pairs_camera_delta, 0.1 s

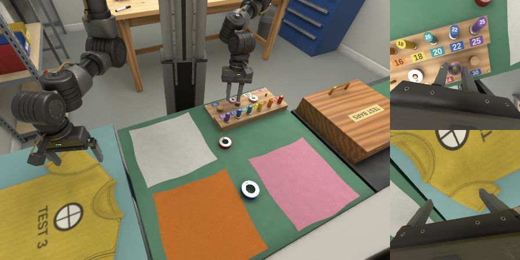R -343 87 606, -2 65 76, -99 8 -10, 110. L 155 -130 830, -3 82 57, -100 -5 2, 31. Base. Camera 1406, 2 -65 -76

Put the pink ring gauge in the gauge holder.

R: position x=+0 y=+0 z=+0 | L: position x=+34 y=-12 z=+10 rotation rx=-0.1 ry=-0.1 rz=+0.2 grip=-6 | base forward=+0 left=+0 turn_left=+0.0
